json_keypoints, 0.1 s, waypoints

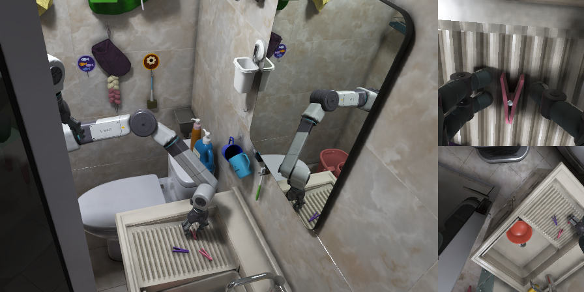R 334 63 652, 0 0 -100, 0 100 0, 126, tips 0 -75 146, 12 74 147, -12 74 147. L 601 432 6, -9 -5 -99, 69 72 -10, 33, tips 0 26 146, 12 -25 147, -12 -25 147. Camera 965 -462 1348, -25 72 -65, 90 42 12
{"right": {"points": [334.7, 62.7, 772.3, 334.4, -10.5, 652.4, 334.6, 135.6, 652.2], "thumb": [0.0, -74.9, 145.6], "index": [11.5, 73.6, 146.7], "middle": [-11.5, 73.6, 146.7]}, "left": {"points": [612.4, 438.3, 125.3, 619.8, 451.5, 3.4, 583.0, 413.4, 8.6], "thumb": [0.0, 25.6, 145.7], "index": [11.5, -24.7, 146.8], "middle": [-11.5, -24.7, 146.8]}}

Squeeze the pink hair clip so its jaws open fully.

{"right": {"points": [334.7, 62.4, 772.1, 334.8, -10.4, 651.9, 334.8, 135.7, 652.2]}, "left": {"points": [612.2, 438.4, 125.2, 616.3, 448.4, 3.7, 585.8, 416.7, 8.1], "thumb": [0.0, 19.6, 145.7], "index": [11.5, -19.7, 146.8], "middle": [-11.5, -19.7, 146.8]}}
